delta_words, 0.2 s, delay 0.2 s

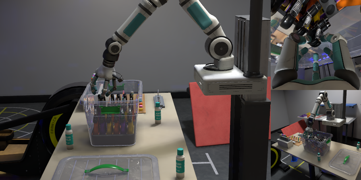R -192 526 1945, -31 94 14, -95 -31 2, 52, tips 0 -34 147, 33 -10 147, 20 27 147, -20 28 146, -32 -11 147. Base. Camera 718, -1 26 97, 100 3 0

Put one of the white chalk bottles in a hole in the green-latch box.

R right 1 away 2 open 1t500500500i500500500m500500500r500500500l499499500 B500500500
